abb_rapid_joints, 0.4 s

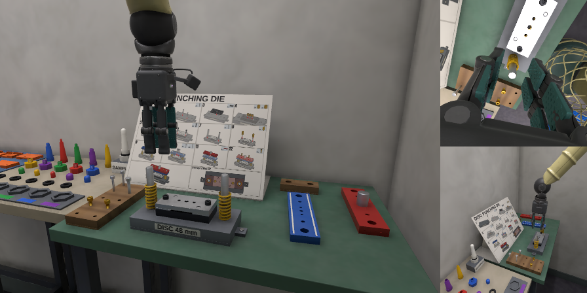R joints 165 4 -2 126 -5 -38 95, 572 -256 981, 1 0 -100, -100 7 -1, 37. Torso joints 522. Base. Camera 21 -428 1114, 97 8 -24, 8 -100 0
MoveAbsJ [165.1,3.8,-2.3,126.0,-4.9,-38.2,94.6], vmax, fine, tool0;
g_MoveTo 36.5;
Set_torso [522.4];
Set_base [0.0,0.0,0.0];

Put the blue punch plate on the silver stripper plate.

MoveAbsJ [164.1,15.8,-6.5,123.0,-20.7,-40.5,72.5], vmax, fine, tool0;
g_MoveTo 74.5;
Set_base [-0.1,0.0,0.0];
